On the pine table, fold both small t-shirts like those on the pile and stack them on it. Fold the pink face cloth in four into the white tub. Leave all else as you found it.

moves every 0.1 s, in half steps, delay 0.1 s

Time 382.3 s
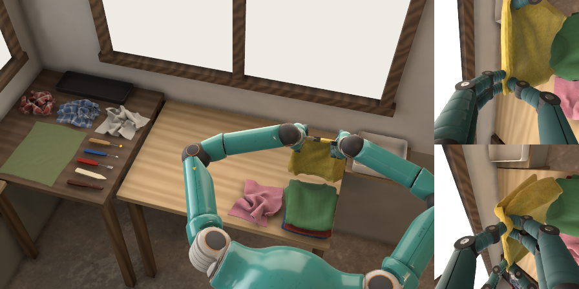C548 R602835555500573568482567428000t500493643i512510645m488508645e656796464 L573835563533573559481567428001t500509643i512491646m488490646e481807519

R502536508 L500538508
R502538504 L500538504
R500532500 L500532498
R496528492 L498526492
R496522486 L496522488
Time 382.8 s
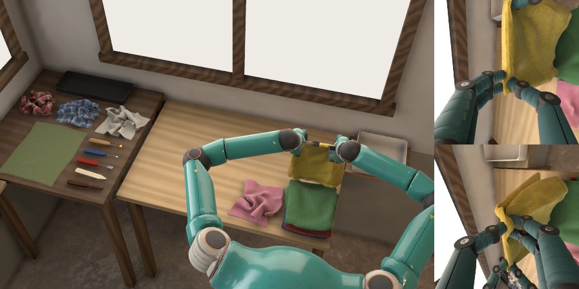C548 R602845558500573568482567428000t500493643i512510645m488508645e656800466 L573845565533573560481567428001t500509643i512491646m488490646e481813519

R494520482 L494520484
R494516480 L492518480e486502498
R494514476502500500500 L492516476502500498500
R494512472504502500500 L492512472504500498500
R492512470506502498500 L492514470506500500500
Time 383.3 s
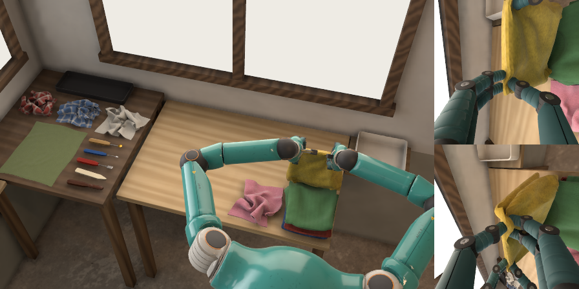C548 R600850553500573569482568429000t500493643i512510645m488508645e658802465 L572850560534572560482568429001t500509643i512491646m488490646e478815519

R492516466506500498500 L492516466
R492520462 L490520464504500498500
R492520460504500500500 L490520462504500498500
R492522458504500498500 L490522458504500500500
R490528454506500498500 L490526454506500500500
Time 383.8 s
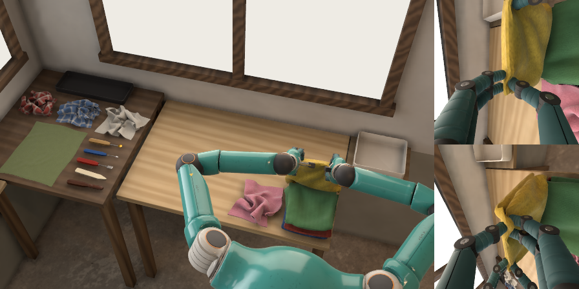C548 R598854543501569572482571432000t500493643i512510645m488508645e661805462 L570854551535569563482571432001t500509643i512491646m488490646e474818518

R488530452508500498500 L488530452508500498500
R490530454508500498500 L488530454510500498500e494520496
R492524462508500498500 L490526462508498498500
R496514478506500498500 L496514478506500498500
R498506492 L498506492
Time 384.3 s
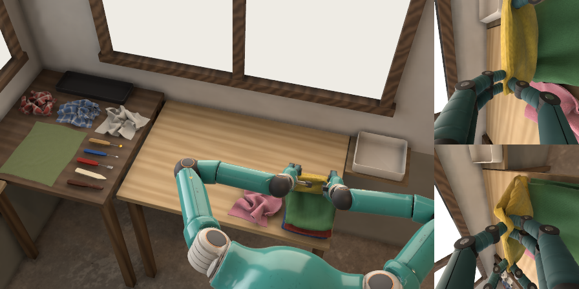C548 R596861532502564577483576437000t500493643i512510645m488508645e663810460 L567861539536564568484576437001t500509643i512491646m488490646e473824517

L500500500500500500500
L500500500
R500500500
hold
hold
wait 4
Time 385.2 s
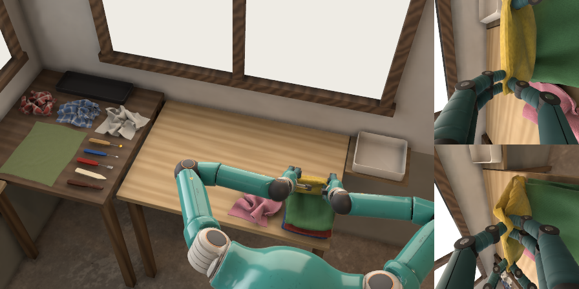C548 R595862531502563577484577438000t500493643i512510645m488508645e663811460 L567862538536563568484577438001t500509643i512491646m488490646e473825517

R496508488504500500500 L494508490504500500500
R490516476506500498500 L490518478506500498500
R486524468506500498500 L486524468508500498500
R486526464508500498500 L486526462508500498500
R486530460508500498500 L486528460508500498500
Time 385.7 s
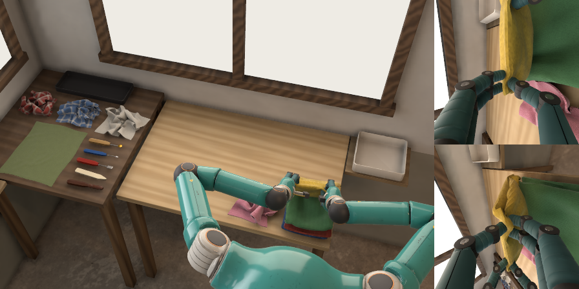C548 R593866526503560580485579441000t500493643i512510645m488508645e663815461 L565866533537560571484579441001t500509643i512491646m488490646e472828516

R486528460508500498500 L486530462508500498500e502526494
R488528466506500498500 L488528466506498498500
R492526470504502498500 L490526468504500498500
R492526470504500498500 L492526470504500500500
R492526472506500498500 L492526472504500500500
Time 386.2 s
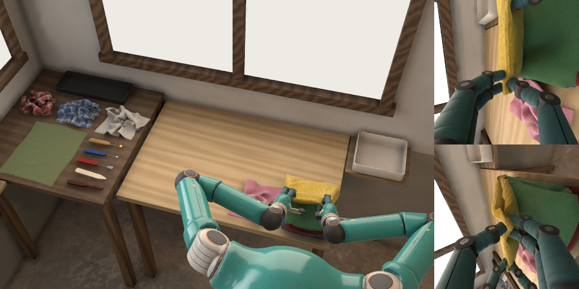C548 R590874515504555584486583446000t500493643i512510645m488508645e660825462 L561874523538555575486583446001t500509643i512491646m488490646e473837514

R494526472 L494526474506500500500
R494524474504500500500 L494526474
R496522476504500500500e494520502 L494522476504500498500
R498520480504500498500 L496520478e508520496
R498518482504500498500 L498518482504500500500e510516496
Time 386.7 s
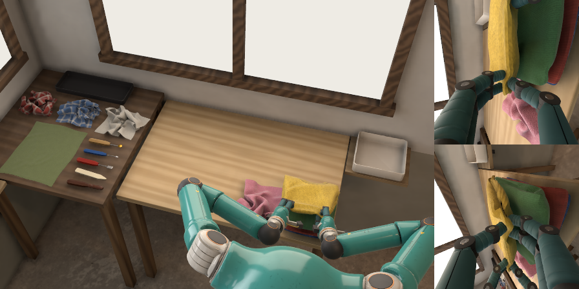C548 R588879509504552585487585449000t500493643i512510645m488508645e659831462 L560879517538552577487585449001t500509643i512491646m488490646e474844512

R500518482 L498516484504500500500e508516494
R500516482502500500500 L500516484
R500514486502500500500 L500514486502500498500
L500508494
R500502498 L498504498
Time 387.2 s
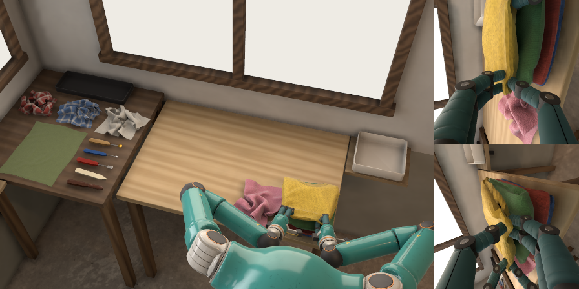C548 R588883505504550587487586451000t500493643i512510645m488508645e658836461 L560883513539549578488586451001t500509643i512491646m488490646e476848511

hold
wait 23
R502506498 L502506498
R504512496 L504512496
R506514494 L506514494
R506512494 L506512494
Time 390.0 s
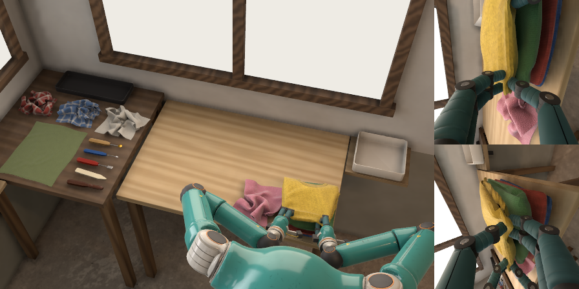C548 R589885505504550587487586451000t500493643i512510645m488508645e658837461 L560885512539549578488587451001t500509643i512491646m488490646e476850510

R504508496
R502504498
L500502500
hold
L500500500
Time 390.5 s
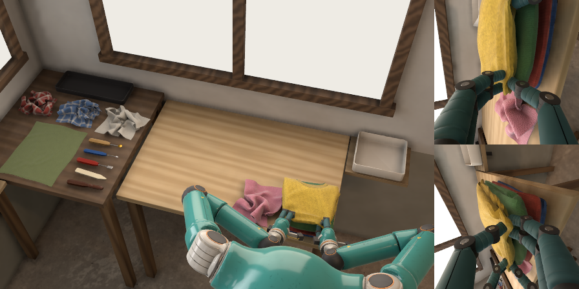C548 R589887504504550587487586451000t500493643i512510645m488508645e659838460 L561886511539549578488587451001t500509643i512491646m488490646e477851510

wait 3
Rt500513494i500488495m500489495 Lt500486494i500512495m500514494
Rt500511495i500490496m500491496 L500500500498500502500t500488495i500510496m500512495
R500498500498500500500t500507497i500493497m500494497 L500498500t500492496i500507497m500509496
Rt500498501i500500499m500501500 L500498500498500500500t500500499i500500499m500501498
R500498498498500500500t500492502i500504501m500506501 L500498500498500500500t500506501i500495500m500496500
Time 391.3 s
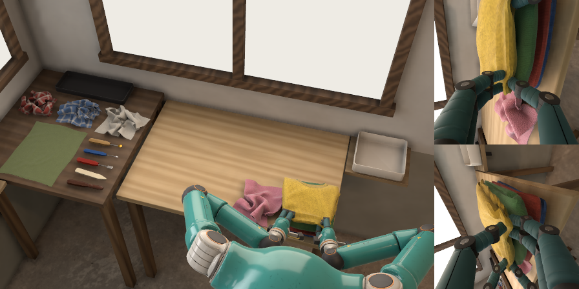C548 R589886504504550586487586450000t500492644i512510646m488509646e659837460 L561886511538551577487586450003t500510644i512491646m488490646e477851510

R500498498498500500500t500491502i500505501m500507501 Lt500507502i500493501m500495501
R500496500498500500500t500489501i500507501m500509501 L500496500498500500500t500508502i500491501m500493501
R500496500496500502500t500494501i500505501m500505501 L500496498496500500500t500505501i500495501m500495500
R498496492492500502500t500498500i500503500m500502500 L498496492492500502500t500502500m500498500
R496496484488500504500m500501500 L494496484488500504500m500499500e504492504
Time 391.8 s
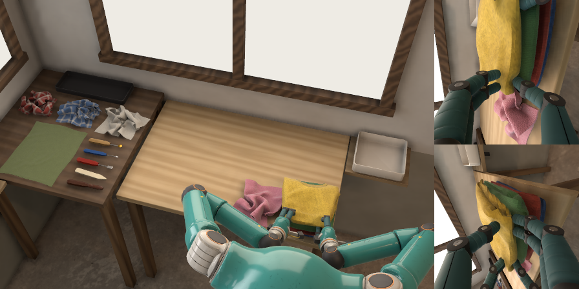C548 R589886503504553585486584448019t500481646i512517647m488517647e659836460 L561886511538553576487584448018t500519646i512483647m488483647e477850510

R494494478486500504500 L494494478486500504500e506492504
R492494478486500504500 L494494476486500504500
R494496484490500502500e492468518 L496498484
Re482444532 L498500494496500502500
Re476436536
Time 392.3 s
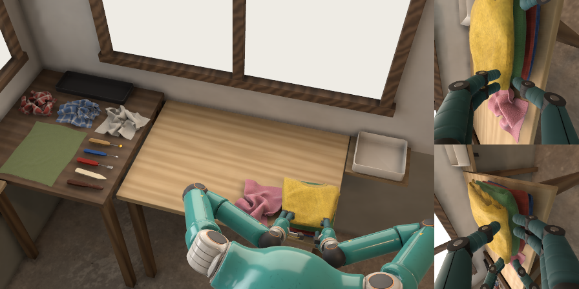C548 R588885498502562579484578440019t500482645i512517647m488518647e659832462 L559885506536561570484578440018t500518646i512482647m488483647e478849511

Re472436536
Re468436534
Re462436532
R498500500e458438530
Re454440528
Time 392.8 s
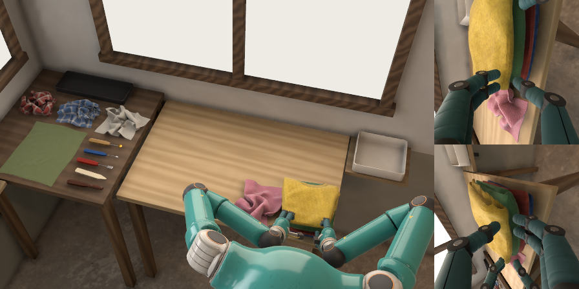C548 R588885499502561579484578440019t500482645i512517647m488518647e651815471 L559885506536562570484578439018t500518646i512482647m488483647e478849511

R498500500t500499500e448438526 L502500498t500501500m500499500
R484502492496496504500e416416532 L514498482496506498500e494564464
R480502486490494506500e376386532 L518494474492506498500e484636412
R498496488488502502500e356372516 L494496490490500502500e478666366
R514486494488514502500e408404496 L480494504492500508500e494656334
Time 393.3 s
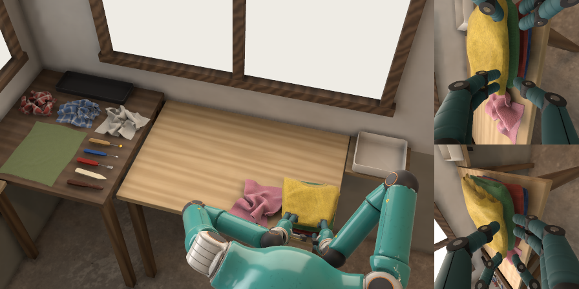C548 R585885497499564576484575436020t500481645i512517647m488518647e630794479 L562884503538564566483575437020t500519646i512482647m488482647e477863502

R512486498488524510500e488454486 L484492506494508514500e526626336
R506486500486528516500e528476484 L492488506494514516500e558588362
R504484500486530518500 L494486506492518516500e568552408
R500482500486528518500 L492484506492516516500e554520464
R500484500488524514500 L496482504496514514500e528492520
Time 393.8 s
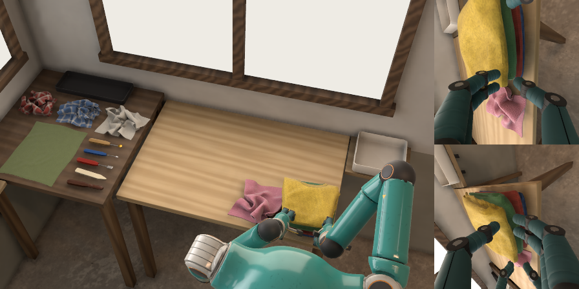C548 R588881496508573567461564434020t500481645i512517647m488518647e623779476 L558881505535574557468567433020t500519646i512482647m488482647e485892466

R502484502490520512500 L502482504496514510500e474448604
R502486500490520514500i500501500 L496484506494514512500i500499500e434398666
R502480500488526516500 L484482510492514516500e440378656
R504478500486530518500 L482480510490514518500e468400604
R504476500486530518500 L486476508488516518500e486424568
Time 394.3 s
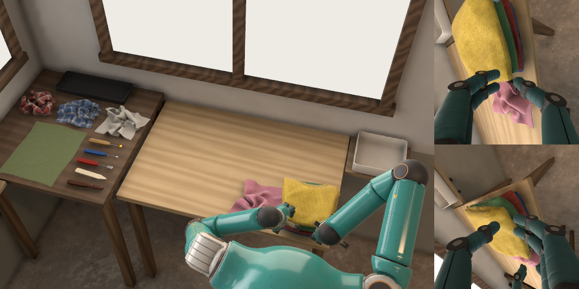C548 R588877496511581557438551440020t500481645i512518647m488518647e629773471 L556877506532581548451558435020t500519646i512482647m488482647e479876492

R504476500486530518500 L490474506490518518500e494436552
R504476500486530518500 L490476508490518518500e496442542
R506478500484530518500 L490476508490518516500e496444536
R506476500484530520500 L490476508490518516500e494442534
R504478500486530520500t500499500m500501500 L490478506490518516500t500501500m500499500e494440532
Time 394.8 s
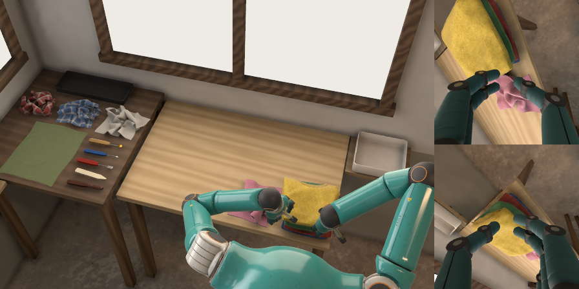C548 R590871495510590542416531455020t500481645i512518647m488518647e636767464 L553870508526590536432543440020t500519646i512482647m488482647e477858506

R504480500486530518500 L492480506490516518500e494438530
R504482500486530518500 L492482506490516518500e496438526
R504482500486530518500 L494482506490518516500e496440524
R504486500484530518500 L494486506488518516500e496442520
R504488502486530518500 L496488506490518518500e500444518
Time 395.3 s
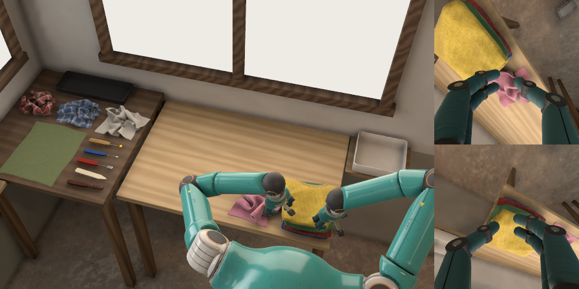C548 R591866495504596527403510478022t500480645i512518647m488519647e644765458 L550866509516596524418526450022t500520646i512482647m488481647e476842513

R502492502488526516500 L496490504492514514500e504454512
R502498500 L498496502
L500498500
L500500500500500500500
L500500500
L500500500 B501501500
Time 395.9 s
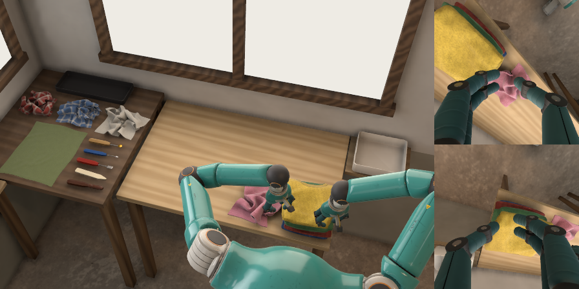C548 R591864495499598521400501492022t500480645i512518647m488519647e648766456 L550864509510598518412517456022t500520646i512482647m488481647e476833516

B503504500
B507509500
B511515500
B515520500
B518524500
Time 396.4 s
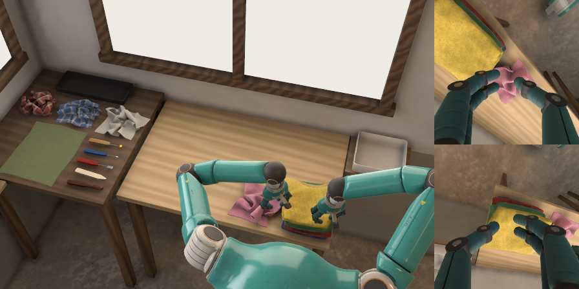C548 R588864499499598521400501492022t500480645i512518647m488519647e645766459 L546864514510598518412517456022t500520646i512482647m488481647e473833520

B521527500
B524530500
B526533500
B527535500
B528537499
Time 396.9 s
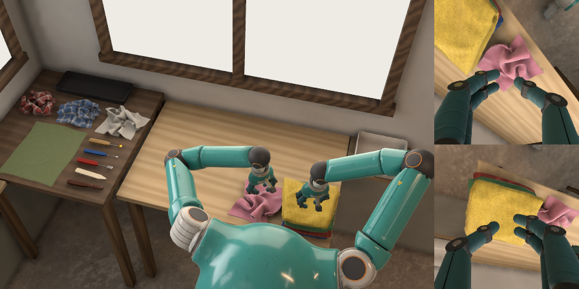C548 R576864516499598521400501492022t500480645i512518647m488519647e634766475 L535864531510598518412517456022t500520646i512482647m488481647e462833535

B528537499
B528537500
B528536500
B526534500
B524532500
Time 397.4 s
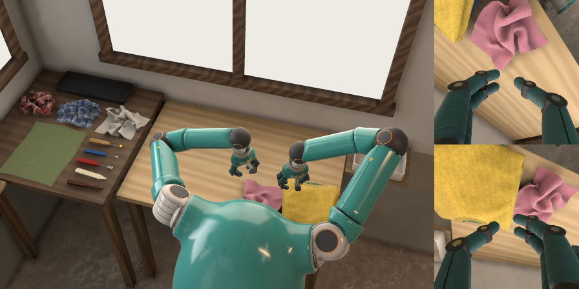C548 R562864536499598521400501492022t500480645i512518647m488519647e620766495 L520864551510598518412517456022t500520646i512482647m488481647e448833556

B522529500
B520525500
B517521500
B513517500
B509512500
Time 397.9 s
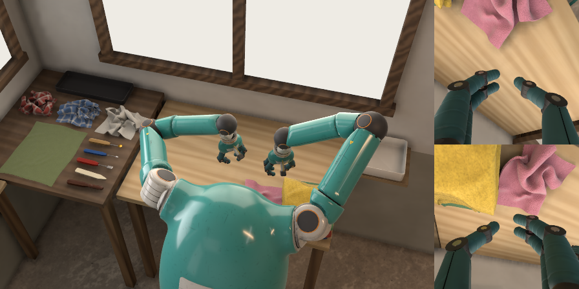C548 R552864551499598521400501492022t500480645i512518647m488519647e609766511 L510864566510598518412517456022t500520646i512482647m488481647e437833571

B505507500
hold
hold
hold
hold
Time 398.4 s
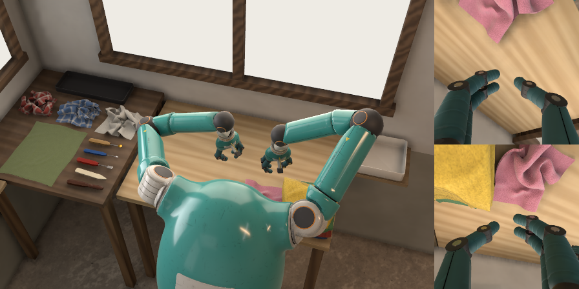C548 R550864553499598521400501492022t500480645i512518647m488519647e607766514 L509864568510598518412517456022t500520646i512482647m488481647e435833575

hold
R496504492498514502500 L500504490498502502500
R492508480494528504500 L500508478496504504500e502490502
R490510472492534504500 L498514468494504504500e498480504
R488510466492534504500 L496514464494504502500e498476504
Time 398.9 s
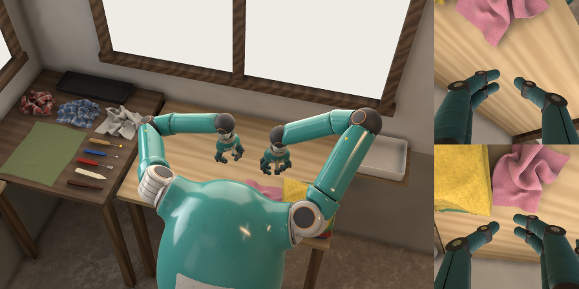C548 R549865551500598518400499505022t500480645i512518647m488519647e606766515 L508865565508598516411515457022t500520646i512482647m488481647e435832575

R486514462492534504500 L496518458492504504500e502480506
R484514460494534504500 L498518454494502504500e508478506
R484516456494534504500 L498522452494502504500e510480506
R484516456492534504500 L498522452494504502500e512480504
R484520456492534504500 L498522452492504504500e516484506
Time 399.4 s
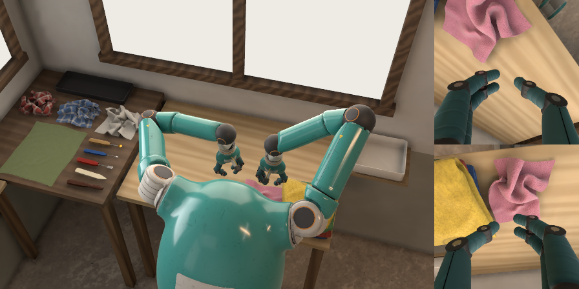C548 R544870539501599511408497540022t500480645i512518647m488519647e601765518 L507871551505599510409509459022t500520646i512482647m488481647e437825577

R484520458492534506500 L500522454492504504500e520498504
R486520462492534506500 L502524458494504504500
R488520466494534504500 L502524464494504502500
R490528470494528502500 L502530472494504502500
R492538474496522502500 L504536478496502502500
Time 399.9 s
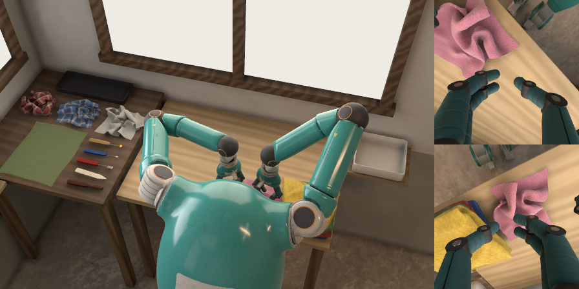C548 R541875529500600505423497564022t500480645i512518647m488519647e597767521 L508877541503600505408504462022t500520646i512482647m488481647e442827577

R494544478496518502500 L506540480496502502500
R496548478496518500500e478530530 L508542482
R496550478496518500500 L508542484498502502500
R496546480496518500500 L506540484498502502500
R498538486498518500500 L506532486496504502500
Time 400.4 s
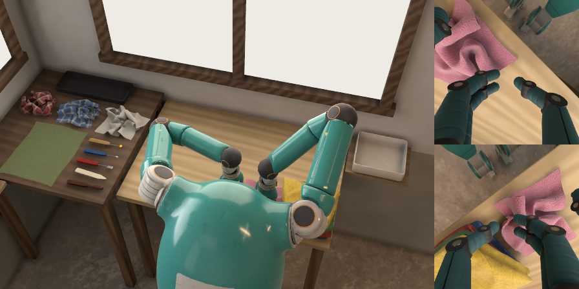C548 R539887523500600501435499576022t500480645i512518647m488519647e592775529 L509888536501600502407501464022t500520646i512482647m488481647e446836576

R500532488498518500500 L504526490
R500518492498512500500 L502514494
hold
L500500500
hold
R500502502 L500502500m500501500
